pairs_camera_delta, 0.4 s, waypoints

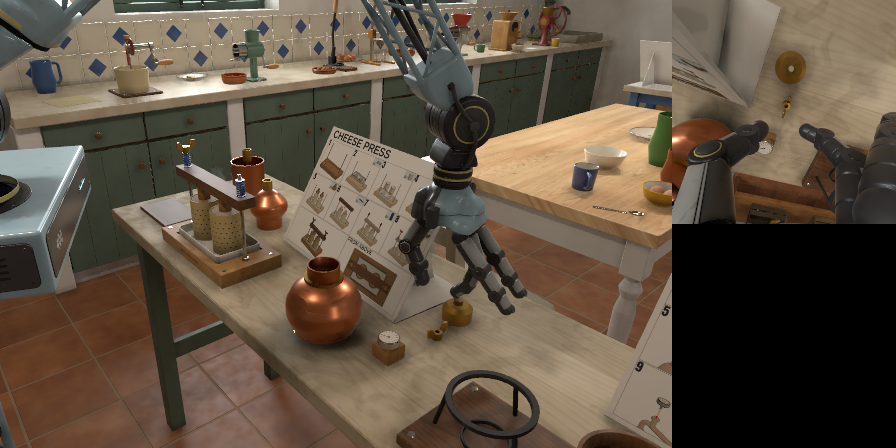R 177 96 899, -2 91 41, 81 26 -53, 41, tips 0 -33 176, 30 123 158, 0 31 178, -30 124 157. Camera 580, 0 -91 -42

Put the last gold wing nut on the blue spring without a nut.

position x=+3 y=+42 z=+17 rotation rx=+0.0 ry=-0.1 rz=-0.6 grip=+1 thumb thumb_x=+0 thumb_y=+1 thumb_z=+0 index index_x=+0 index_y=+2 index_z=-1 middle middle_x=+0 middle_y=-1 middle_z=+0 ring ring_x=+0 ring_y=+0 ring_z=+0
